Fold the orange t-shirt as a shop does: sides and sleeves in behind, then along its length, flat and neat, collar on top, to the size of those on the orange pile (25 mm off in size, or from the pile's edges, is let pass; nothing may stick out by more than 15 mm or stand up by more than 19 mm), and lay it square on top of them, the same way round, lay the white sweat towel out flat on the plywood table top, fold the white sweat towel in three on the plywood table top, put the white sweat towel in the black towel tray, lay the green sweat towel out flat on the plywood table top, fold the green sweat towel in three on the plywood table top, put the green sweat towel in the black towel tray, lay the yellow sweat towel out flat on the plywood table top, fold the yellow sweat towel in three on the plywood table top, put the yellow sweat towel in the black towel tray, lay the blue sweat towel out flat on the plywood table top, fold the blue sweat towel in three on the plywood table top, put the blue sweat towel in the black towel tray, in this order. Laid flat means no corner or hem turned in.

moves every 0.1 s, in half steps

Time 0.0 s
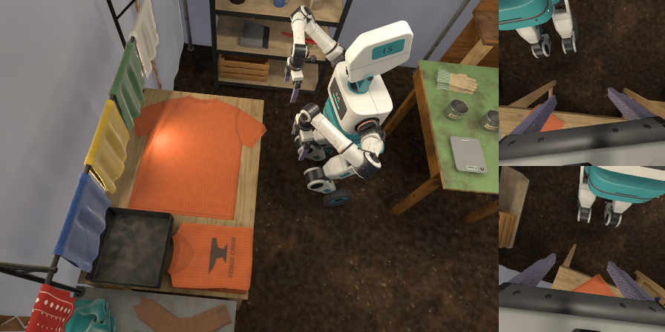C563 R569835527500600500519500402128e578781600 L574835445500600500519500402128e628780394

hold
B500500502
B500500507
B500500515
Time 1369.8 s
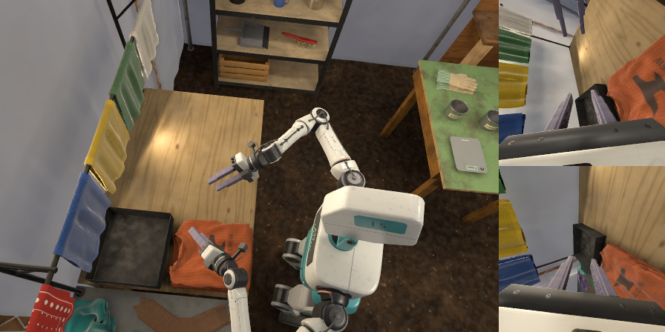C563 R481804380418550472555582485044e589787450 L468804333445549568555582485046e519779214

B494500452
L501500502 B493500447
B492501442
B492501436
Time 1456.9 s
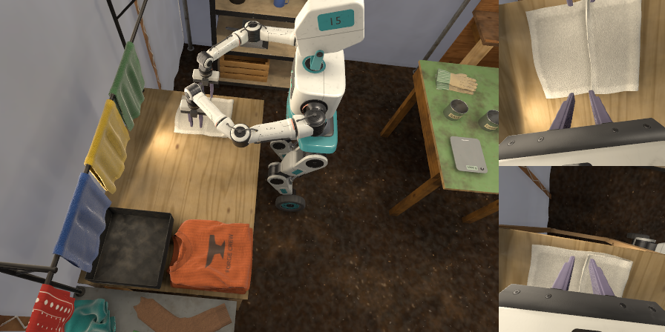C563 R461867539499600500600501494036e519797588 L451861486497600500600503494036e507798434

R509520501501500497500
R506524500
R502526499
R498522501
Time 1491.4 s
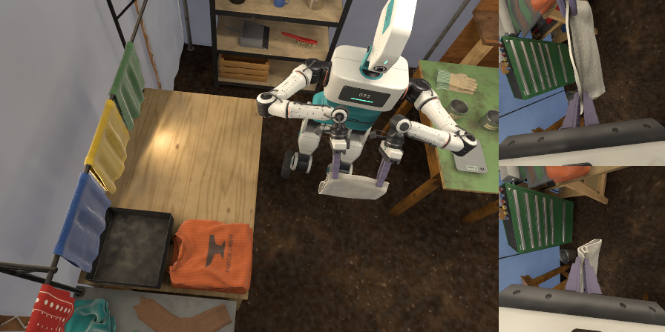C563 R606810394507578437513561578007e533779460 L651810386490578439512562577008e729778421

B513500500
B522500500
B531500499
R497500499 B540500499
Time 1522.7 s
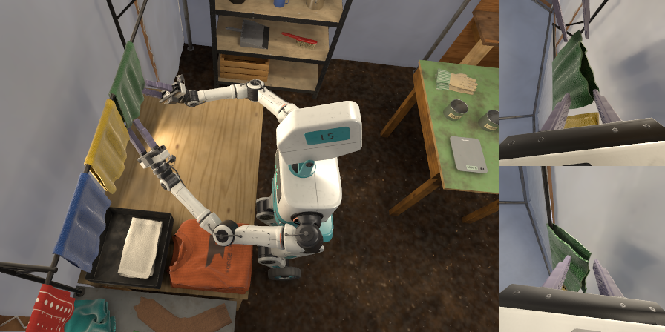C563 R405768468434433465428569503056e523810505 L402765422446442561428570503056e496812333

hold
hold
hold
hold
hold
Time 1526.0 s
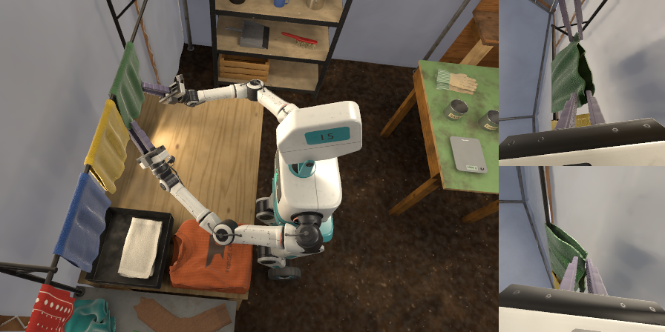C563 R404769468434434465429570503017e523810505 L402766422447442562428569503023e496811333

L500500500500500500497
R500500500500500500497
L500500500500500500497
R500500500500500500497
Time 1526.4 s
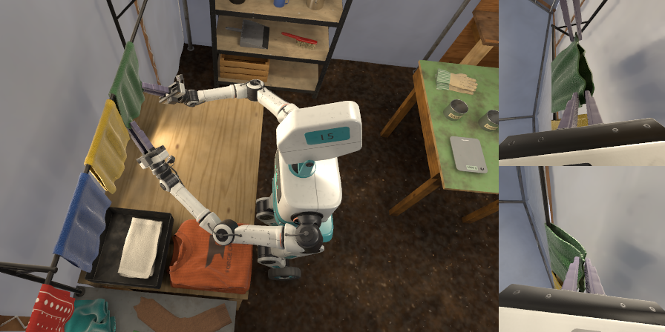C563 R404769468434434465429570503011e523810505 L402766422447442562428569503017e496811333

L500500500500500500497
R500500500500500500497
L500500500500500500497
R500500500500500500497
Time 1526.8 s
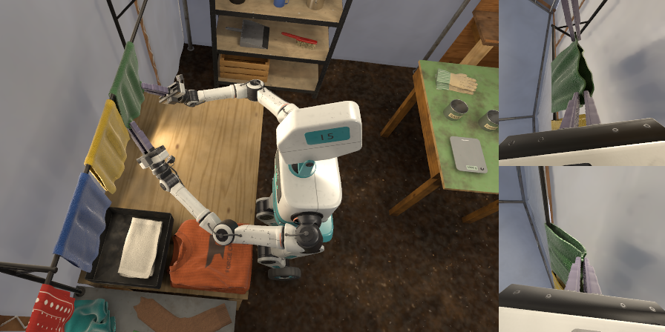C563 R404769468434434465429570503005e523810505 L402766422447442562428569503013e496811333

L500500500500500500497
hold
hold
hold
R500500500500500500507 L500500500500500500497
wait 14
Le494486491
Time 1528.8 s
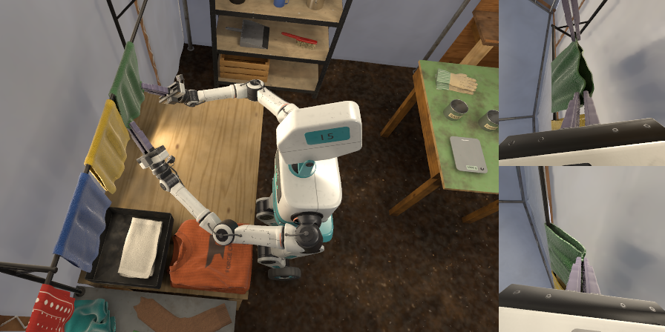C563 R404769468434434465429570503005e523810505 L402766422447442562428569503010e496811333

Le491474484
Le491470484
L500500500e491470489
Le492468490
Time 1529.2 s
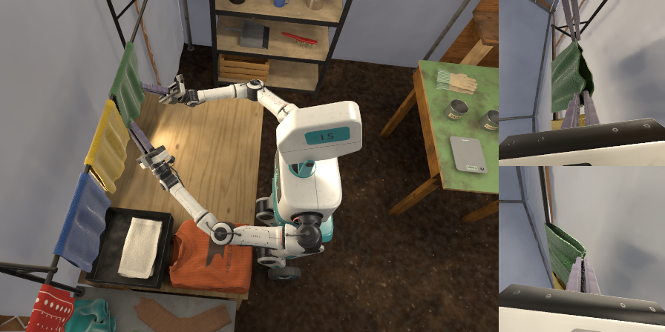C563 R404769468434434465429570503005e523810505 L402766422447442561428569503010e494805330

Le493466492
Le495468493
Le496464495
Le496462500
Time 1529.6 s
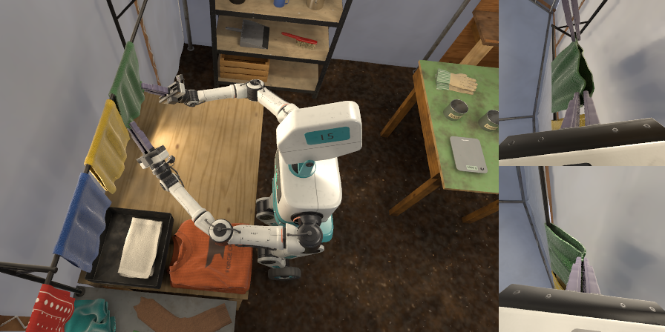C563 R404769468434434465429570503005e523810505 L402766422447442562428569503010e492798329

Le495462504
Le497460508
Le499458509
R500498500 Le498460512
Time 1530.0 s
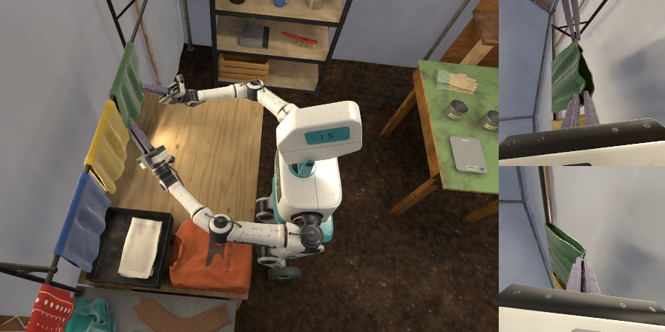C563 R404768469434434465429570503005e523810505 L402766422447442562428569503010e491789331

Le503464512
Re500502500 Le502466516
Le505458524
R504496500499500498500 L502496499500500496500
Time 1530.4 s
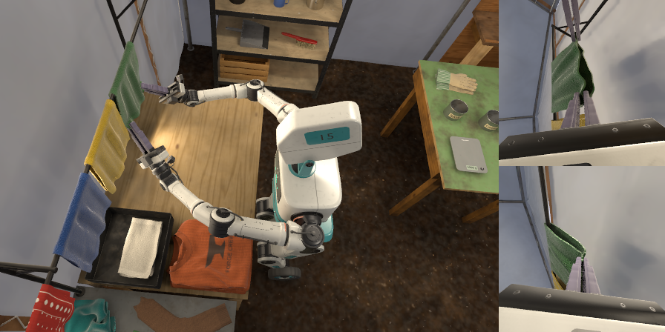C563 R404768468434434465429570503005e523810504 L402766422447442562428569503010e492781334

R509492501499500492500 L507494497500498489500
R514486498499500487500 L514490497499498487500
R521482498500500485500 L522488500500500485500
R522482500499500481500 L523488499499500481500
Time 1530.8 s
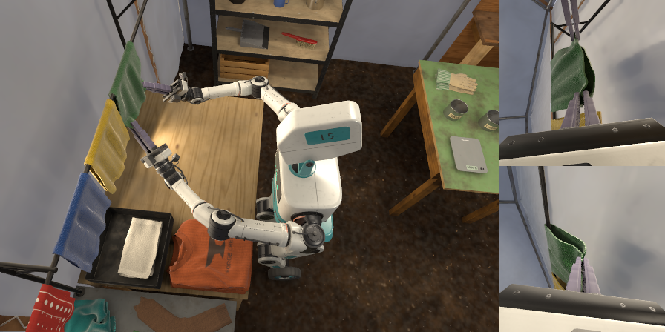C563 R407766468428440466435576503005e529807509 L405764422441447561435576502010e492774328

R523482499501500480500 L525486498498500479500
R526482496500498478500 L527484498500502478500
R529482497499498477500 L530486499500502478500
R532482498499498477500 L532488498499500477500e517450472
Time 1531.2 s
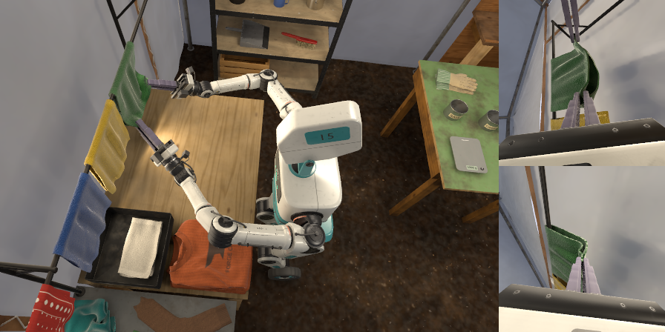C563 R413762468419452465448585502005e538802515 L410761421434458562448585502010e494765320

R533486497499500477500 L535490497498500475500
R533488495499500477500 L533492497498500475500
R530492494499498477500 L531492496499500477500
R528494495500498478500 L529494497498500479500
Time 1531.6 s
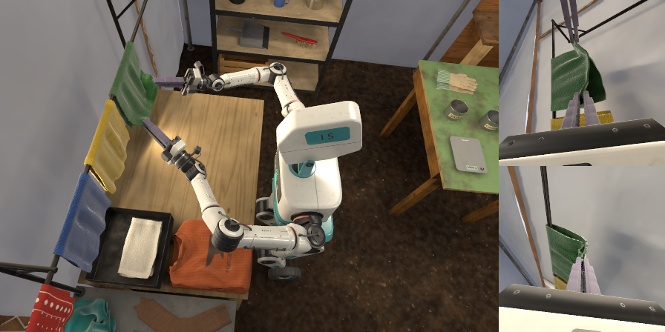C563 R420759467412466465464593502005e547794519 L418759421427471562465594501010e498754315

R522496495499498481500 L523496497500500483500
R516498498498500486500 L519498499499500487500
R515500500499500487500 L514500498500500489500
R514500503500500489500 L514498498500500489500
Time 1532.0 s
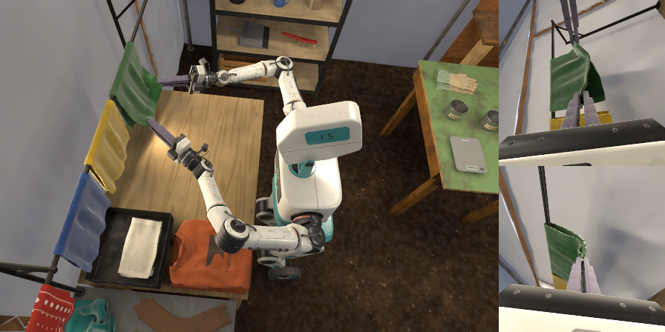C563 R424759466409477465475597501005e553787520 L422759420424480562475597501010e502748313

R515500500500500489500 L514498498500500489500
R515498500499500487500 L514496498500500489500
R515498500499500487500 L514498498500500489500
R516500498500500489500 L516498498499500492500
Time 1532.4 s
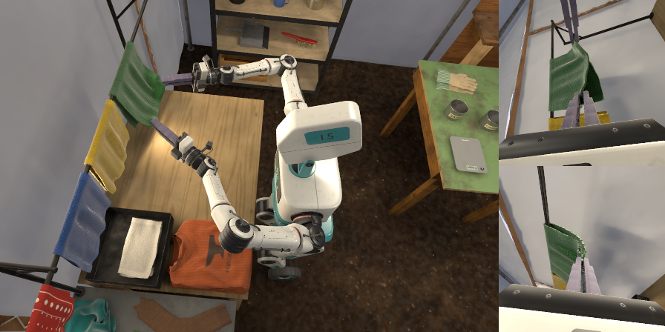C563 R427758467408484465482598501005e556785521 L426758420423486562483599501010e505744312

R514500498500500489500 L516500498498500490500
R514502498499498487500 L514498497500500489500
R522500495498498484500 L523498497500500485500
R532500494499498481500 L532500498499500481500
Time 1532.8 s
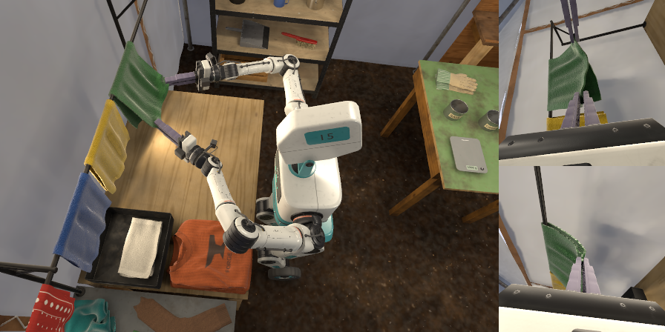C563 R431758466407492465492600500005e559785521 L429758419422493562492600501010e509739311

R536500492500498478500 L535498497498500479500
R532500494500498478500 L531498496499500481500
R528500495499500481500 L526500496500500483500
R525502497500500485500 L522500495498500486500
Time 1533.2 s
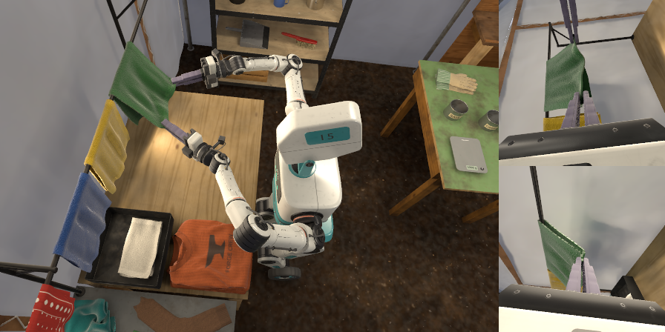C563 R438757465407505464506600499005e562784521 L436758418422505562506600500009e516731311

R516506498500498489500 L516498498498500490500
hold
R504510499
hold
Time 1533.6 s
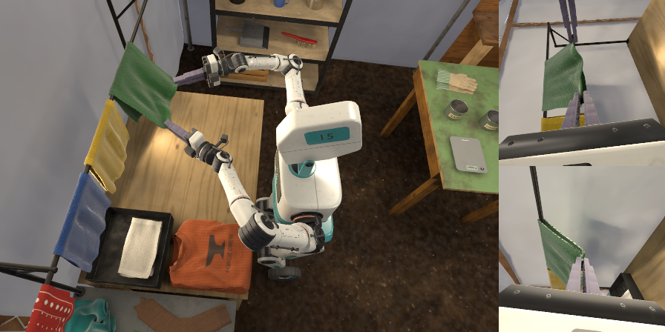C563 R440756465407508463508600499005e562784521 L438758418422509562511599499009e519728311

hold
hold
hold
hold
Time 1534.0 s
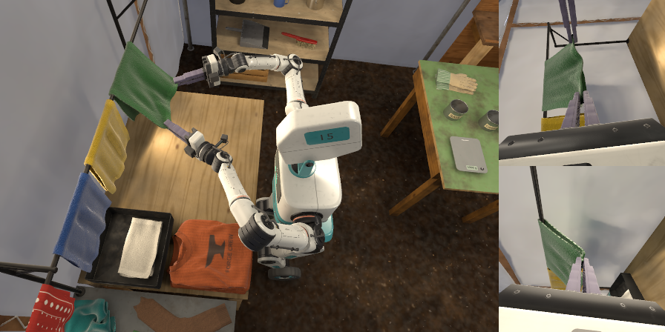C563 R440756465407508463508600499005e562784521 L438758418422509562511599499009e519728311

hold
hold
hold
hold
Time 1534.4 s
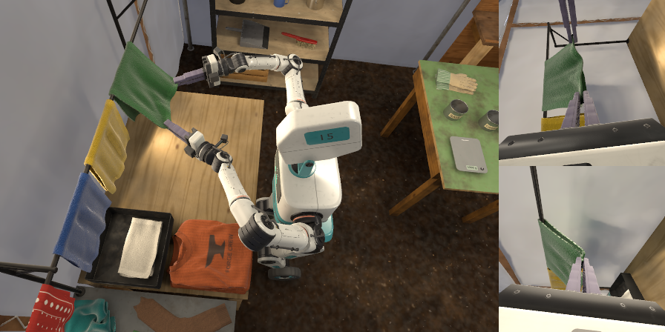C563 R440756465407508463508600499005e562784521 L438758418422509562511599499009e519728311

R500510500 L496496501501500502500
R496508500499500498500 L492492501500500506500
R491506499500500500500 L487490501500500506500
R489502500501500502500 L487488501501500508500
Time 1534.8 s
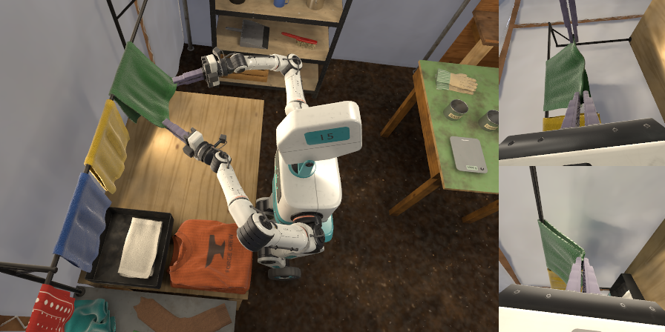C563 R439756465407507463508600499005e561784521 L436756418422506562508600500009e518729311

R491500499501500502500 L489488500501500508500
R491498499499500503500 L489490500500500506500
R494498500499500503500
hold
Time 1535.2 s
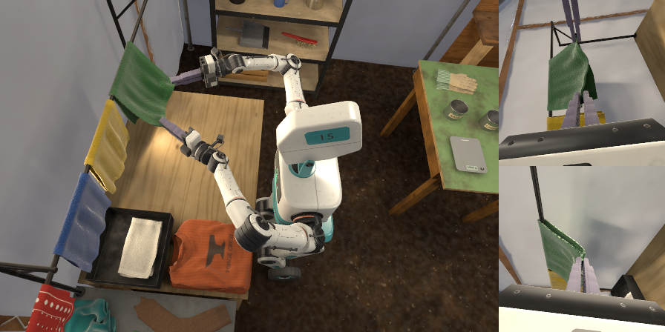C563 R437756465407505463506600499005e560784521 L434754418422503562504600500009e516731311

L500500500
hold
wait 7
R500500500500500500510
hold
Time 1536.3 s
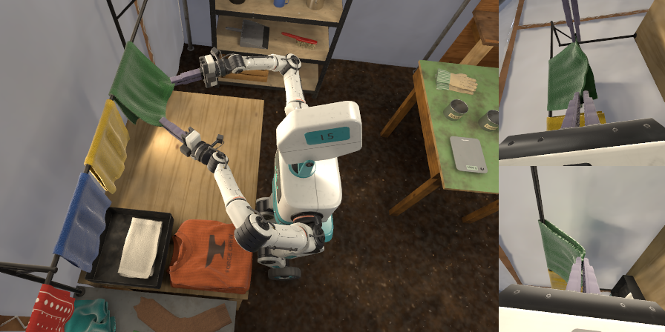C563 R437756465407505463506600499005e560784521 L434754418422503562504600500009e516731311

hold
hold
hold
hold
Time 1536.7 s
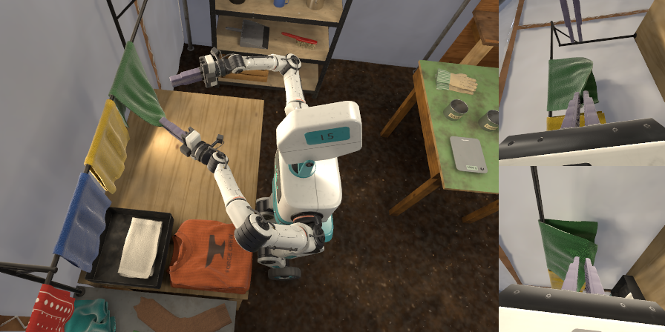C563 R437756465407505463506600499015e560784521 L434754418422503562504600500009e516731311

hold
hold
hold
hold
